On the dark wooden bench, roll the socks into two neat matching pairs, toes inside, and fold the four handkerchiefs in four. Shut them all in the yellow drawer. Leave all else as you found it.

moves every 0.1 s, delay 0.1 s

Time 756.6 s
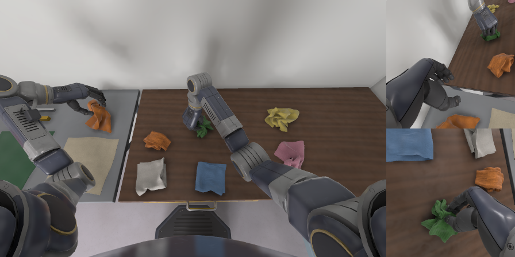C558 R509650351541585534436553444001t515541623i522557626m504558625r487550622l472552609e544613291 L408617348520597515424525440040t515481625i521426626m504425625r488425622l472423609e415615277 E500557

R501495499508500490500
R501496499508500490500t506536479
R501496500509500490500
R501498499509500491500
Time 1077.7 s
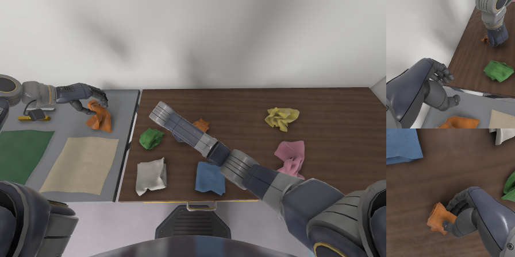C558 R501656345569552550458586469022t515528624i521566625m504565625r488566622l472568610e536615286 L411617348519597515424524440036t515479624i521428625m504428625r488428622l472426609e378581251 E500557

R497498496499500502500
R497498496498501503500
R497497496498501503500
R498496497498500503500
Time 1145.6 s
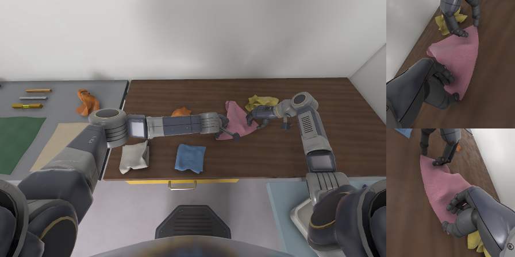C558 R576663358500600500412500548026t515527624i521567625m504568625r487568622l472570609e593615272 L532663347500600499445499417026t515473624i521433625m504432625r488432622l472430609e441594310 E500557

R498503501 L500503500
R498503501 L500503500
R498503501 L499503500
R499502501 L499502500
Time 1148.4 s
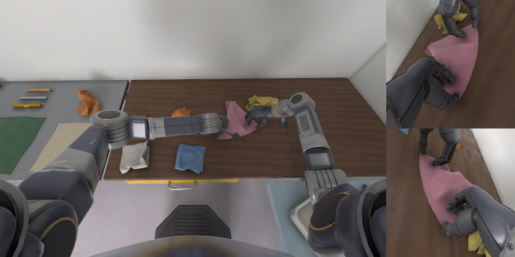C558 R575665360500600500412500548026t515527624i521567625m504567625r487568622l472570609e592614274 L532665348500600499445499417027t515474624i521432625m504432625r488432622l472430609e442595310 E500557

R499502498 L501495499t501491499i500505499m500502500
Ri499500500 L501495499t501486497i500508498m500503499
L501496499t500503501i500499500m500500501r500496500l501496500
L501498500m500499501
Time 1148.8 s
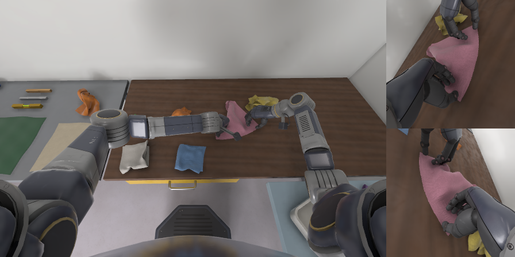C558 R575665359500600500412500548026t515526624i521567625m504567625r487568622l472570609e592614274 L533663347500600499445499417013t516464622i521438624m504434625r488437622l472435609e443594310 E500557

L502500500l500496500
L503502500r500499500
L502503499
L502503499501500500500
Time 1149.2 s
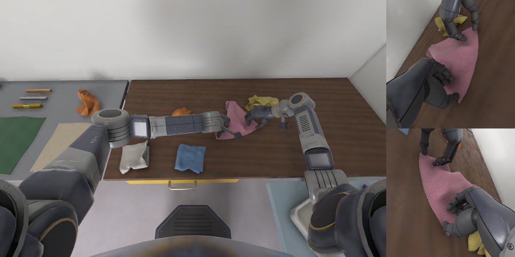C558 R575665359500600500412500548026t515526624i520567625m504567625r487568622l472570609e592614274 L534663348500600499445499417025t515473625i521433625m504433626r488432622l472430609e444594310 E500557

Ri501500501 L502503499
L501503499
hold
hold
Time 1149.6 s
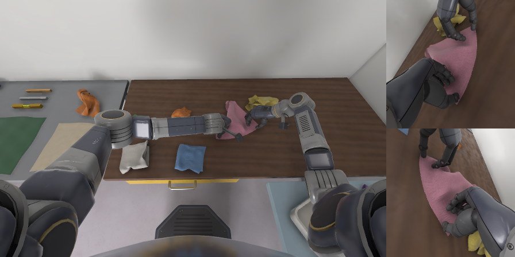C558 R575665359500600500412500548026t515526624i521566626m504568625r487568622l472570609e592614274 L535665348500600500445500417025t515474625i521433625m504433626r488432622l472430609e445595309 E500557

Ri500501500
hold
Ri500502500 L499501499
R499503498
L499502499
hold
Lm500499499
hold
Lt500500499
hold
Lm500500501
hold
Ri500502500
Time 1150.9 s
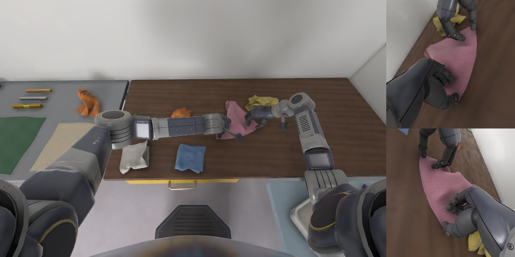C558 R575665360500600500412500548026t515526624i521568625m504568625r487568622l472570609e592614274 L535665348500600500445500417026t515474624i521433625m504433625r488432622l472430609e445595309 E500557

Lt500501501
Li500499501
L499502499
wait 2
Ri501500500 Li500498500
hold
Rt501498501
hold
Ri499500500
Rt501505500i499496500m500495500r500494500l500495500 Lt500496500i500505500m500506500r500505500l500505500
Rt500506500
Ri500495500m500495500r500494500l500495500 Lt500495500i500506500m500506500r500505500l500505500
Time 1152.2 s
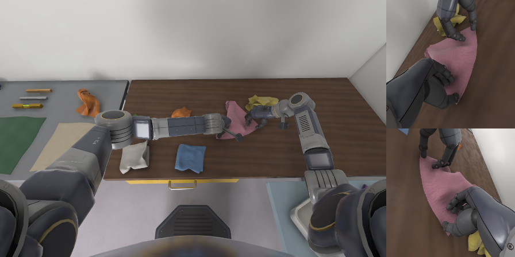C558 R575665360500600500412500548023t515527625i521566625m504565626r487565622l472567609e592614274 L535665348500600500445500417022t515472624i521435626m504435626r488435622l472433609e445595310 E500557

Rt500507500i500495500m500495500r500494500l500495500 Lt500495500i500506500m500506500r500505500l500505500
Rt500506499i500495500m500495500r500494500l500495500 Li500506500m500506500r500505500l500505500
Rt501507499i500495500m500494500r500494500l500495500 Lt500495500i500506500m500506500r500505500l500505500
R499502499t501507500i500495500m500494500r500494499l500495500 Lt500495500i500506500m500506500r500505500l501505500
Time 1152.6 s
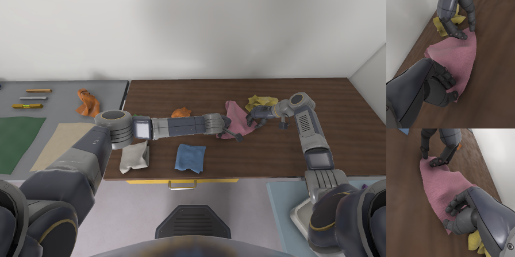C557 R575665360501600500412500548011t514533625i521560625m504559626r487557622l472561609e592614274 L535665348500600500445500417010t515468624i521442626m504443626r488441622l472439609e445595310 E500557

R499502499i500495500m500494500r500494499l500495500 Lt500495500i500506500m500506500r500505500l501505500
Rt500505500i500495500m500494500r500494500l501495500 Lt500495500i500506500m500506500r500505500l500505500
R498503499t500507500i500495500m500494500r500495500l501495500 L499502499t500494500i500506499m500506500r500505500l500505500
Rt500508499i500494499m500494499l500495500 Lt500494499i500505498m500505499r500505500l500505500
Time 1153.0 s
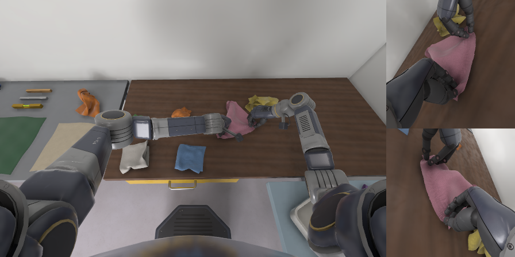C558 R576665360500600500412500548000t515538625i521554626m504552626r487550622l472554609e592614274 L535665348500600500445500417000t515463625i521448626m504450626r488447622l472446609e445595310 E500557

Rt500504499i500494499l500495500 Lt500492499r500505500l500505500
Rt501511496m500496498l500497500 Lt501482494i499510496m501505497
Rt502526489i499488495m501492496 Lt503468485i498518492m501509495
Rt505539479i498481490m501489493 Lt506458476i496525488m501513493
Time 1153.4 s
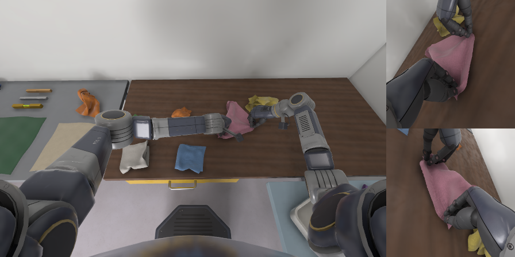C558 R575665360500600500412500548000t515541625i522551626m504549626r487548621l472549609e592614274 L535665348500600500445500417000t515461625i522449626m504451626r488453622l472451609e445595310 E500557

Rt506540477i497479489m501488493
Rt506536478 L499503499i497525487
hold
L499502499t506460477m500512493
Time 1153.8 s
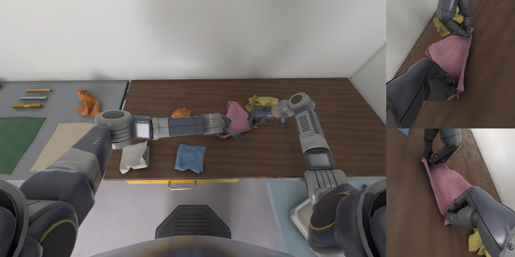C558 R575665359500600500412500548000t515548623i522552626m507547625r487547621l472549609e592614274 L535665348500600501445500417000t515459625i522450626m505453626r488454621l472451609e445595310 E500557

Rt505534479i497477488
hold
Rm498490494 L499503499
Li496525487
R500503499
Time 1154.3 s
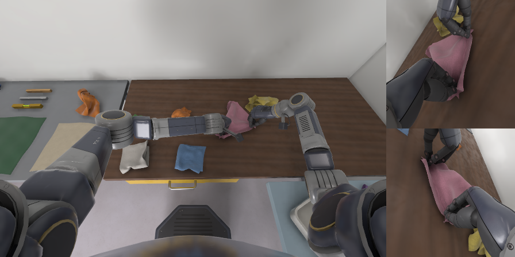C558 R575665360500600500412500548000t515549623i522552626m506547625r487547621l472549609e592614274 L535665348500600500445500417000t515459624i522449626m505453626r488454621l472451609e445595310 E500557

hold
R500503499
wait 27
R500501499t505529482i497480490m499492495r500501501l500502500
R500499499t502509494i499497498m499504499r500509501l499507501
R500497499t501484501i499511500m500515501r499516501l499518501
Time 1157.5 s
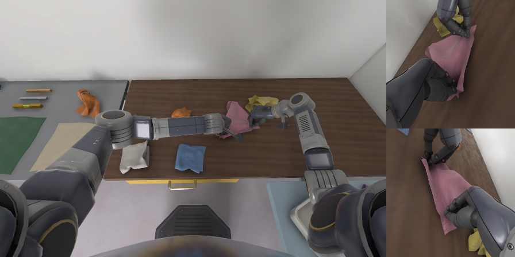C558 R575665359500600500412500548000t514550622i522552626m503547624r487548622l472550609e592614274 L535665348500600500445500417000t515459624i522449626m505453625r488454621l472451609e445595310 E500557

R499494499t502476503i499511500m500518502r500517500l500519500 L498503499
R499493499t500476503i500514500m499517502r501510499l501510499
R499493500i500508499m500510500r501507499l501506499
R500495501501500501500i500504500
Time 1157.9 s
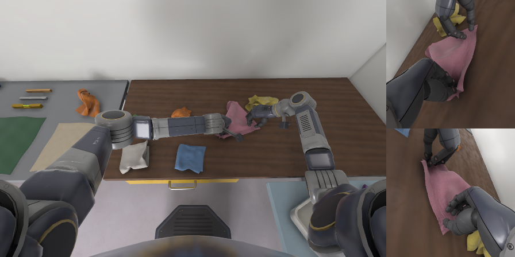C558 R575663359500600500412500548023t515528624i522567626m503566625r487566622l472568610e592614274 L535665348500600500445500417000t515459624i522449626m505453625r488454621l472451609e445595309 E500557

R500498501501499502500m501502500l500503500
R501499502501498502500
R500499503501498502500
R500499503501498502500
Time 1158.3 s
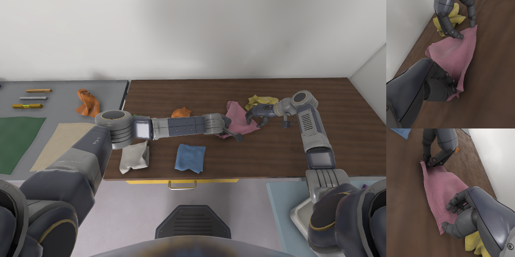C558 R576662360497600502412497547029t515525624i521568626m504569625r487569621l472571609e593613275 L535665348500600500445500417000t515459624i522449626m505453625r488454621l472451609e445595309 E500557

R501499503501498502500
R501499503501499502500
R500500502
hold
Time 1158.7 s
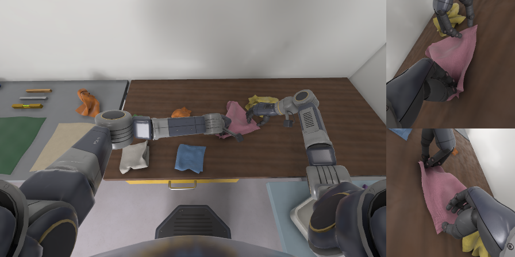C558 R576662362494600503411494545029t515525624i521568626m504569625r487569621l472571609e593612277 L535665348500600500445500417000t515459624i522449626m505453625r488454621l472451609e445595309 E500557

hold
hold
R499500499
R499502499
R499503499
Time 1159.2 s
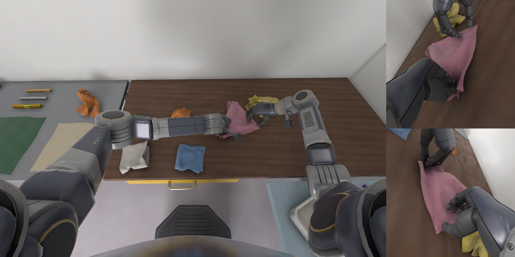C558 R576662362494600503411494545029t515525624i521568626m504569625r487569621l472571609e593612277 L535665348500600500445500417000t515459624i522449626m505453625r488454621l472451609e445595309 E500557

R499504499
R499503500501499501500
R499502500
hold
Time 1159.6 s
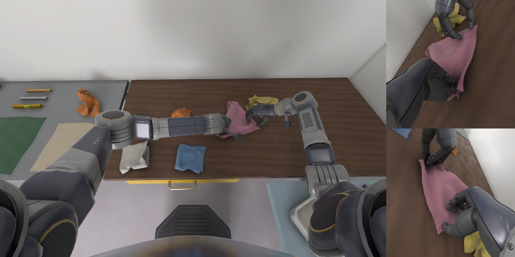C558 R576664362493600503410492544029t515525624i521568626m504569625r487569621l472571609e592613277 L535665348500600500445500417000t515459624i522449626m505453625r488454621l472451609e445595309 E500557

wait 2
R499500499
R499502499
R499502499
R499502499
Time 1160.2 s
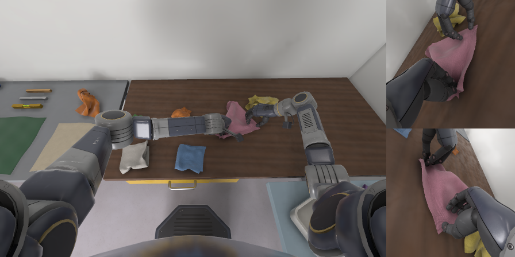C558 R576664362493600504410492544029t515525624i521568626m504569625r487569621l472571609e592613277 L535665348500600500445500417000t515459624i522449626m505453626r488454621l472451609e445595309 E500557

R499503499
hold
R499503499t500499501
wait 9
Rt500505500i500493499m500495500r500495500l500495500
R499503499
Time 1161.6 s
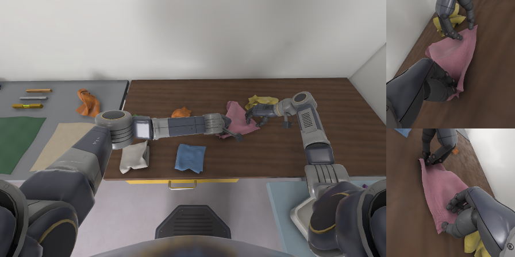C558 R576664362494600504410493544027t515526624i521567626m504568625r487568621l472570610e592613277 L535665348500600500444500417000t515459624i522449626m505453626r488454621l472451609e445595310 E500557

Rt500505500m500495500r500495500l500494500
Rt500505500i500496500m500495500r500495500l501494500
Rm500495500r500495500l501494500
Rt500504500i500496500m500495500r500495500l500494500
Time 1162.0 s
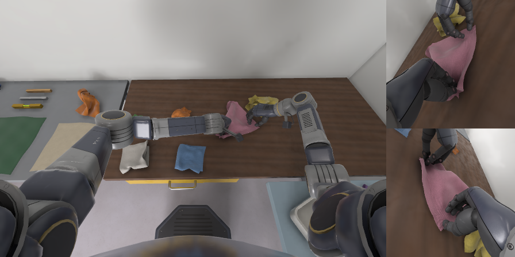C558 R576664363494600504410493544014t515532624i521560625m504561625r487561622l473562610e592612277 L535665348500600500445500417000t515459624i522449626m505453625r488454621l472451609e445595310 E500557

Rt500504500i500496500m500495500r500495500l500494500
Rt500505500i500496500m500495500r500495500l500494500
Rt500505500i500496500m500495500r500495500l500494500
Rt500505500i500495500m500495500r500495500l500494500
